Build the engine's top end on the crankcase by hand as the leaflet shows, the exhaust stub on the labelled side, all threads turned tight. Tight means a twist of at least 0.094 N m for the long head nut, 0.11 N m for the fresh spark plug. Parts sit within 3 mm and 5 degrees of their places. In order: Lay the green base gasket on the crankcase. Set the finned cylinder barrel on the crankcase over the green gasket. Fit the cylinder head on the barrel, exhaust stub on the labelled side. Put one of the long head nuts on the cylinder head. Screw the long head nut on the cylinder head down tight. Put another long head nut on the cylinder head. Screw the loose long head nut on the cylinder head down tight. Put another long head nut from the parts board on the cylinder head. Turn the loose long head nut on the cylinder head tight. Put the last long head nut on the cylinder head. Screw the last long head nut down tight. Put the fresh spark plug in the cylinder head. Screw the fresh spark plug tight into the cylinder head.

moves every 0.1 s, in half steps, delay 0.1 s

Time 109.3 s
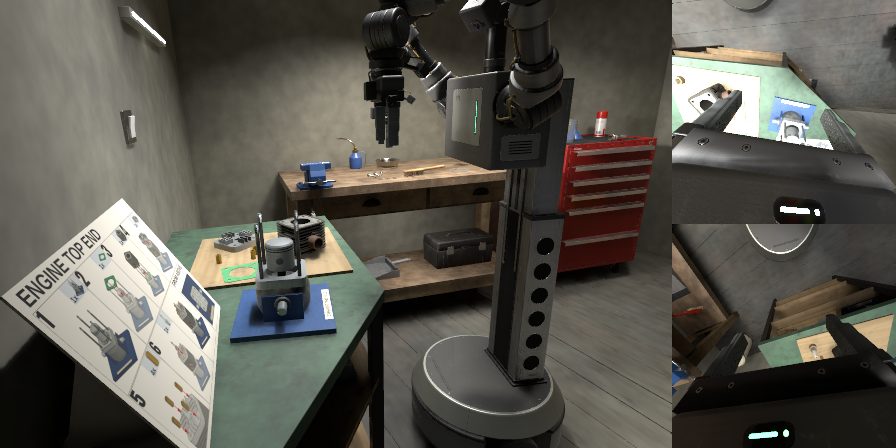C517 R540537586500600500510500401110e553433640 L527522466500600500510500401110e588445453

hold
R500494500 L500494500
R500482500e500482500 L500482500e500482500
R500466500e500464500 L501466502e500466500
R500454500e501456502 L501452502e501456502
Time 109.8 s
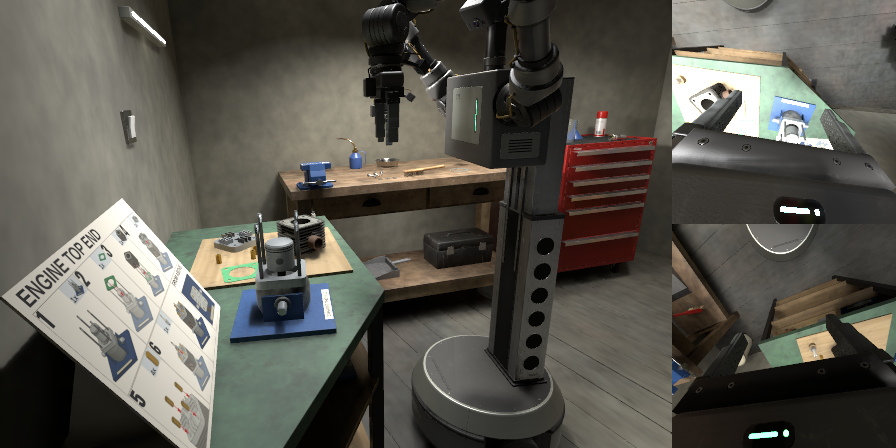C517 R540534585500600500510500401110e553432640 L526520466500600500510500401110e588444453

R503448501e504456505 L502448499e501454504
R501452502e503456503 L500452500e501456502
R500458500e500458500 L501458502e500458500
R500460500e499458498 L500460500e500458500
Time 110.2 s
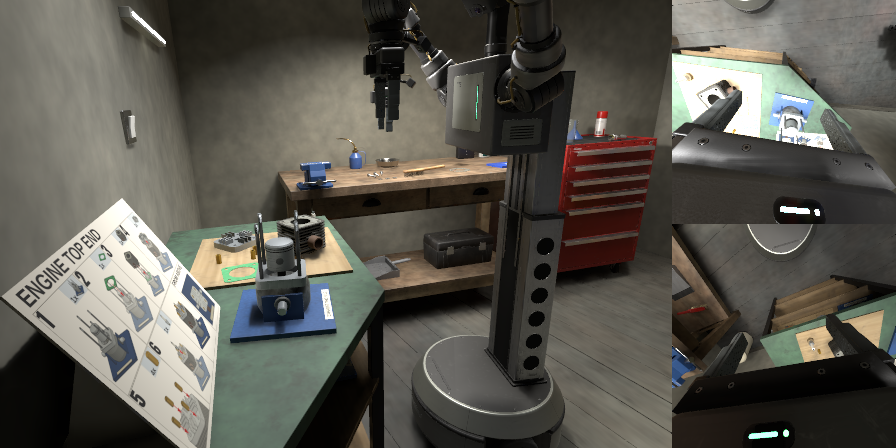C517 R540524586500600500510500401110e554422640 L527509466500600500510500401110e588434453

R500464500e497460497 L500464500e499460498
R500474500e491466495 L500476500e498468494
L500490500
hold
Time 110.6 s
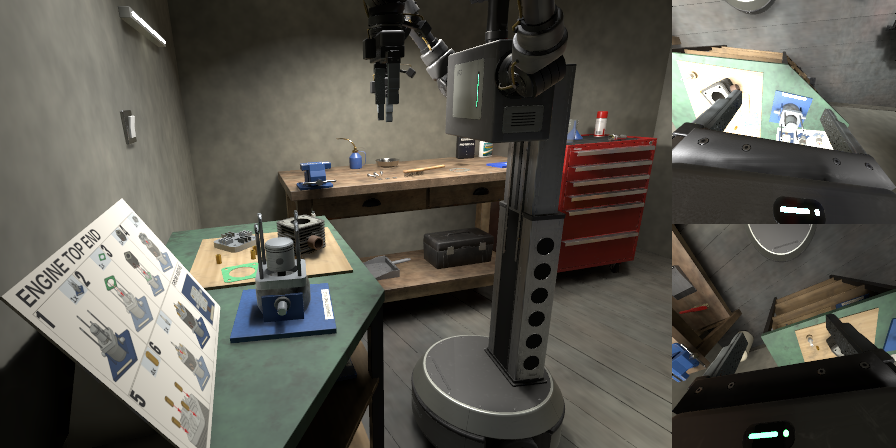C517 R540517585500600500511500401110e553414640 L527502466500600500510500401110e588426453

hold
R500498500
hold
B500500501
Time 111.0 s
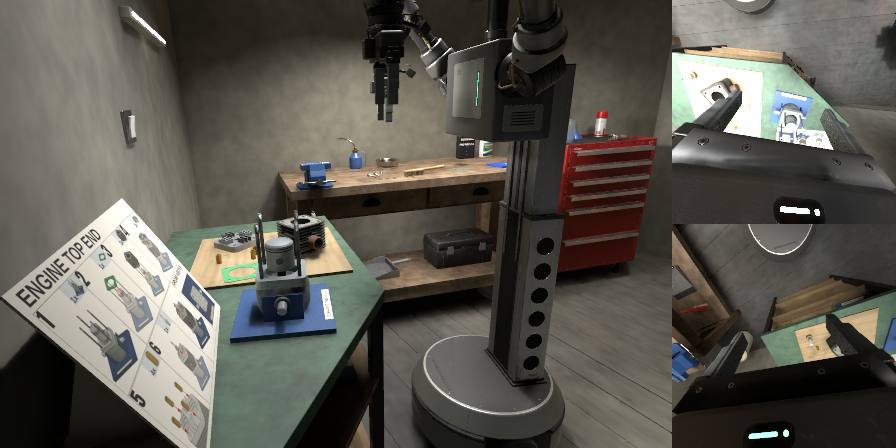C517 R540517585500600500510500401110e553413640 L526503466500600500510500401110e588425453

B500500506
B500500514
B500500523
L503500497 B500500532
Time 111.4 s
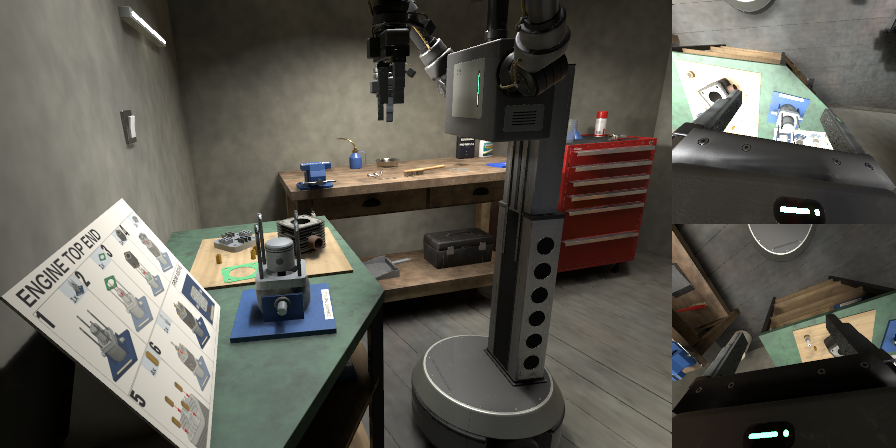C517 R540517583500600500513500401110e551413638 L530502464500600500513500401110e590425452

B500500541
B500500548
R501500497 B500500554
L502498499 B500500561
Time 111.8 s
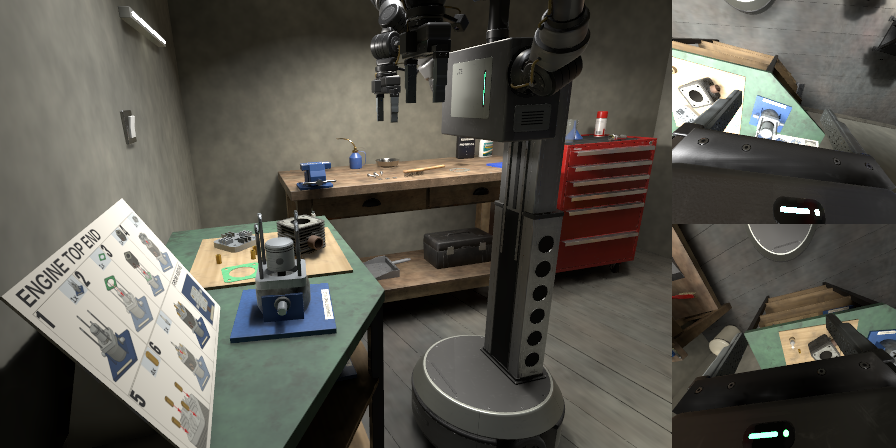C517 R540517570500600500526500403110e545413628 L546502450500600500526500403110e606425447

B500500568
R502498499 L504500499 B500500571
B500500576
B500500579
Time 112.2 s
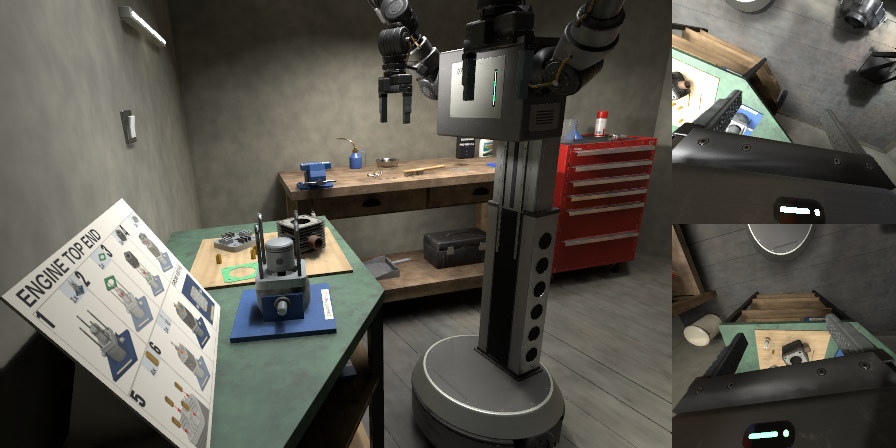C517 R544517550500600500545500411110e538413609 L575502434500600500545500411110e633425444

B500500581
B500500583
B500500580
B500500579
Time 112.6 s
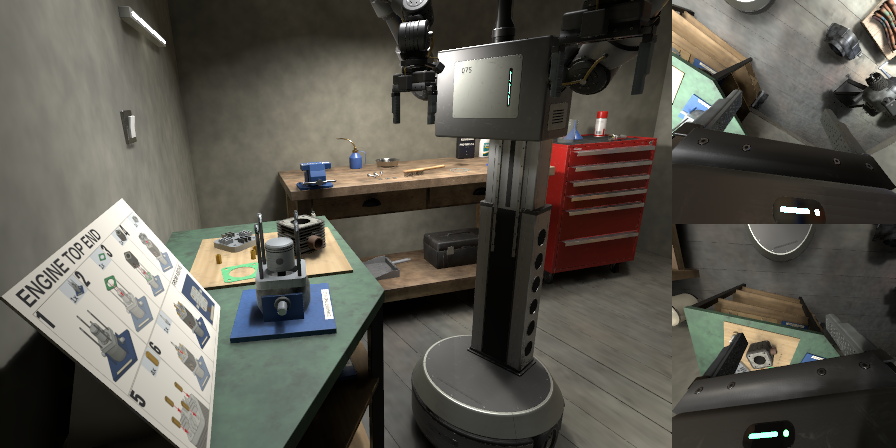C517 R555517529500600500566500425110e534413584 L613502424500600500566500425110e667425447

R501500502 B500500578
B500500576
B500500573
B500500567
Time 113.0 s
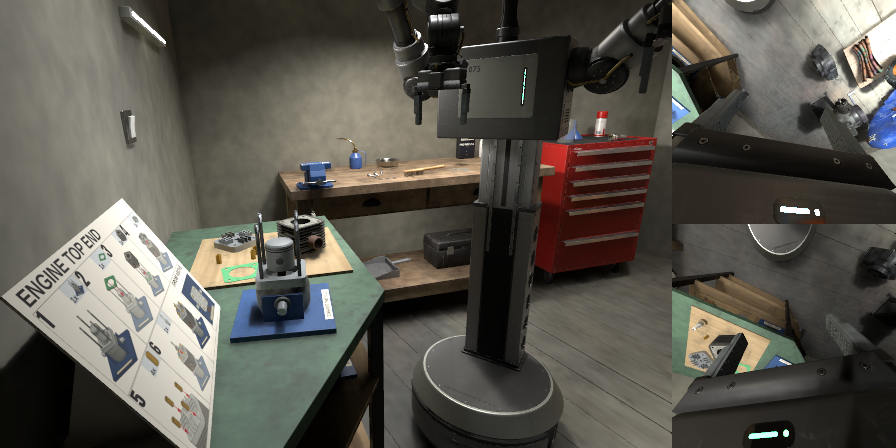C517 R569517511500600500582500442110e536413559 L650502422500600500581500442110e697425458

B500500562
B500500556
B500500548
B500500540
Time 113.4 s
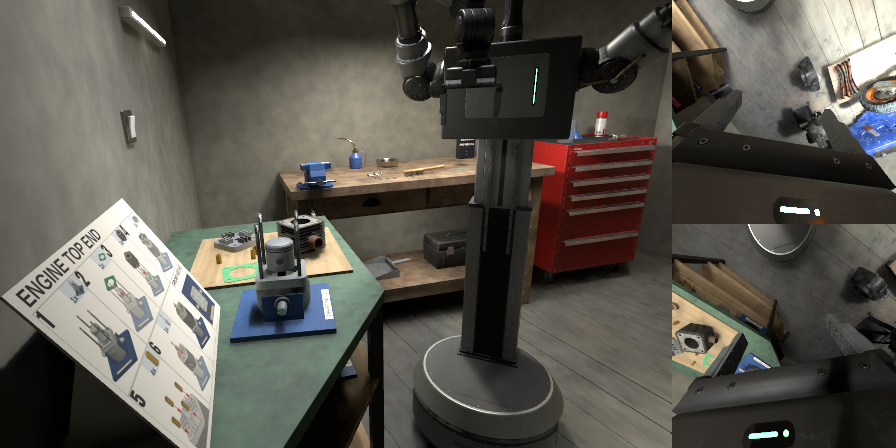C517 R583517500500600500591500458110e542413540 L678502428500600500591500458110e719425471

L496498500 B500500532
R496500501 B500500525
B500500515
L496500500 B500500506
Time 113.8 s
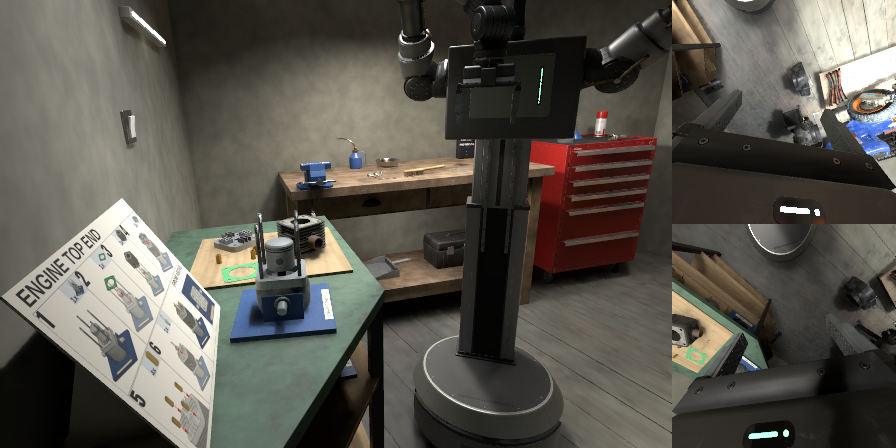C517 R590517496500600500594500466110e546413531 L692502432500600500594500466110e730425480

B504500501
B513500500
B524500500
B533500499
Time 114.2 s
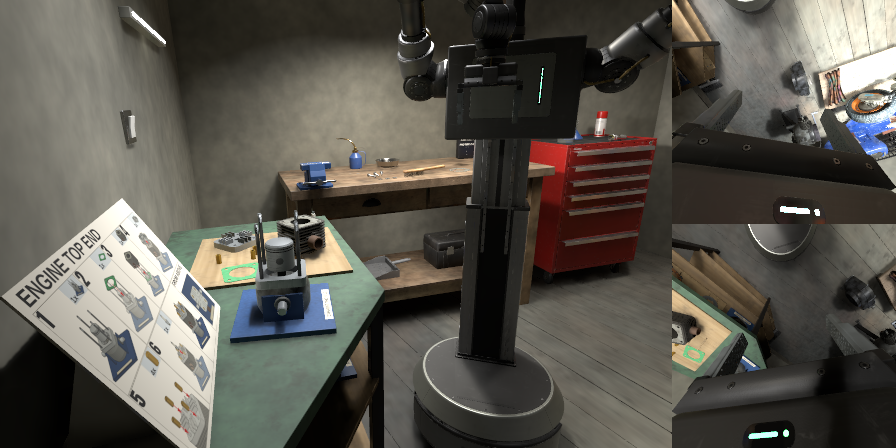C517 R589517493500600499594500467110e546413527 L691502430500600499594500467110e730425479

B542500499
B550500500
B557500500
B562500500
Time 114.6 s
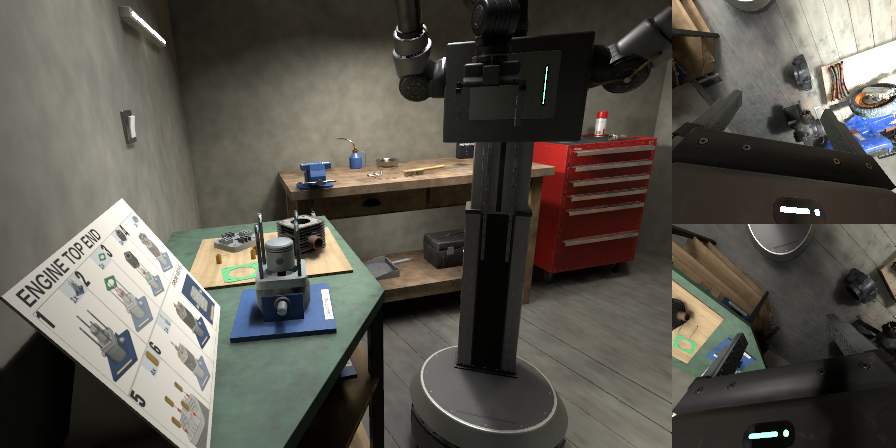C517 R583517474500600500594500467110e540413511 L685502410500600500594500467110e724425463

B564500500
B567500500
B569500500
B567500500
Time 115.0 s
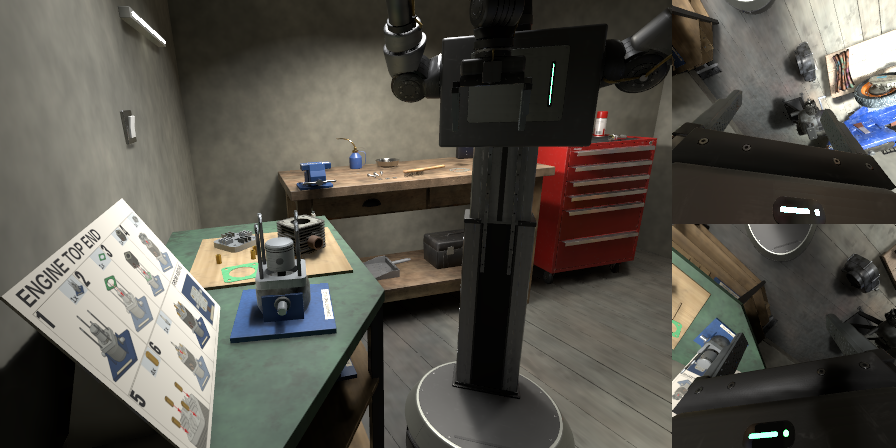C517 R573517447500600500594500467110e531413484 L675502383500600500594500467110e715425436

B564500500
B560500500
B554500500
B548500500
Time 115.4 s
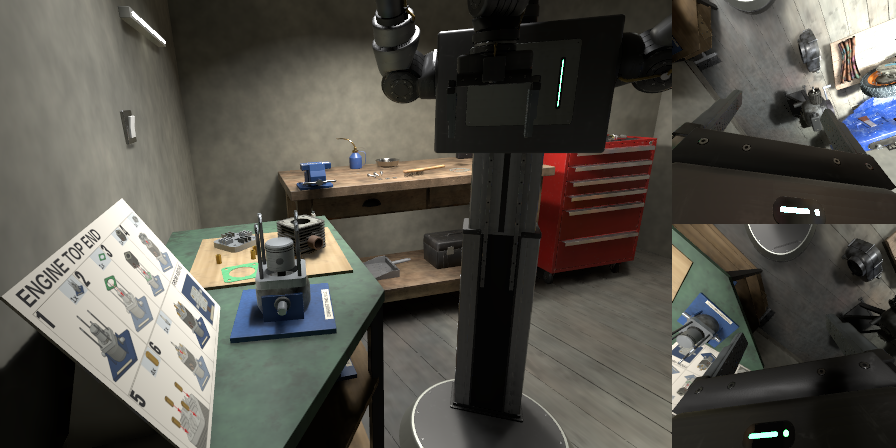C517 R564517420500600500594500467110e521413458 L666503357500600500594500467110e705425410

L501498504 B538500500
B529500500
B519500500
B510500500
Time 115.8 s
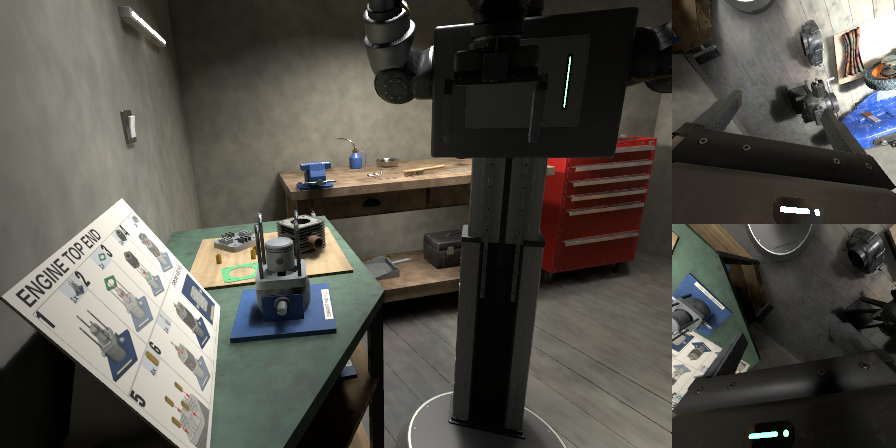C517 R559518405500600500594500467110e516413442 L660503342500600500594500467110e700425393

B503500496
B499500486
B499500474
R494500500 L496500500 B500500461
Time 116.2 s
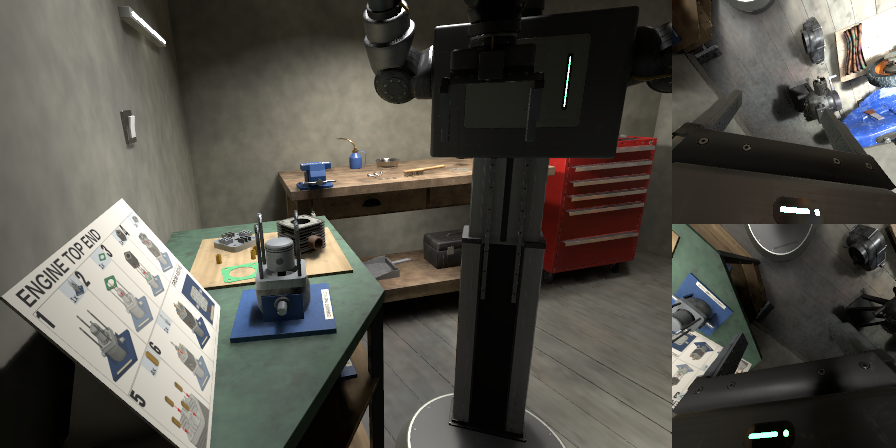C517 R557517406500600500593500464110e514413441 L657502340500600500593500464110e697425389

L492500497 B500500451
L492500497 B500500441
B500500433
L498498505 B500500428
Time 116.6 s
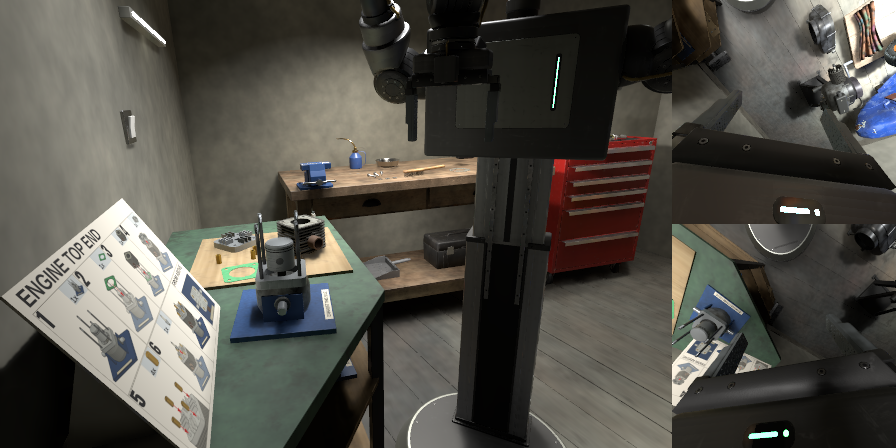C517 R543517414500600500587500450110e508413454 L632503333500600500587500450110e682425377

L500498504 B500500425
B500500424
R501500502 B500500424
B500500427
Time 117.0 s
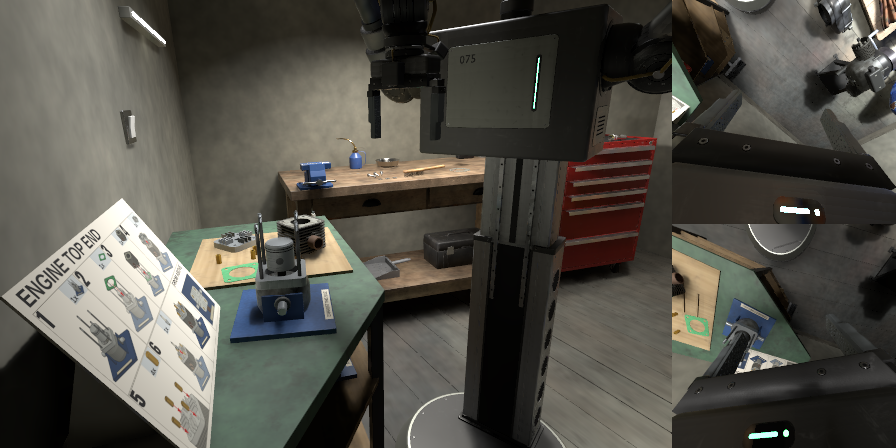C517 R528517431500600500573500432110e502413477 L595502332500600500573500431110e654425363

B500500432
B500500439
B500500448
B500500458
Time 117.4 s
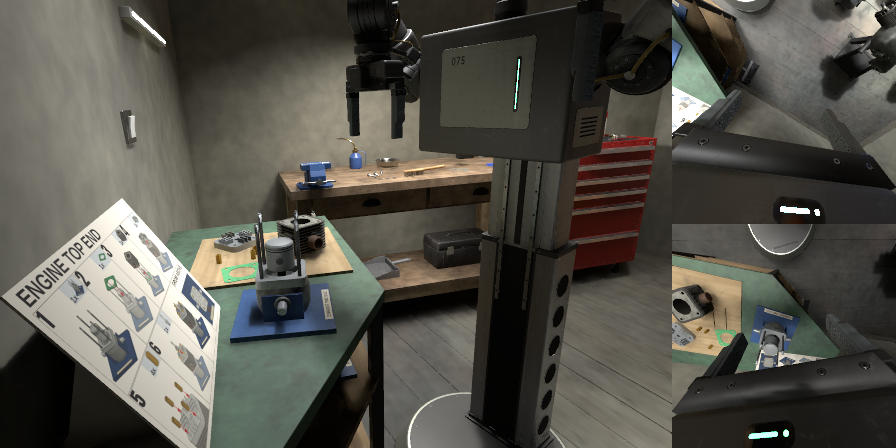C517 R518517447500600500558500419110e502413498 L564502337500600500558500418110e627425355

R501500497 L504500499 B500500470
B500500482
R503500497
L506500498
